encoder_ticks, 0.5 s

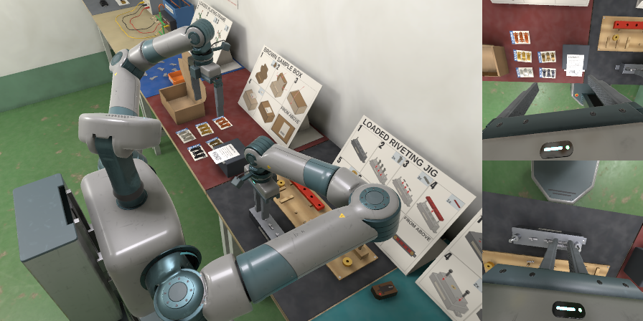R joints 101 12 -93 123 -83 84 -69, 414 33 899, 2 1 -100, 2 100 1, 25. L joints 120 71 -84 118 116 -115 63, 425 411 1092, 0 0 -100, 16 -99 0, 128. Torso joints 595. Base. Camera 28 -600 1804, 33 66 -68, 87 -49 -4
3200,2185,991,3445,1107,3000,1263,25,3408,2852,1096,3388,3371,744,2763,128,595,0,0,2048

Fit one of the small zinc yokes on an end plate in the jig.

3193,2179,983,3437,1101,3001,1260,23,3408,2852,1096,3388,3371,744,2763,128,595,0,0,2048
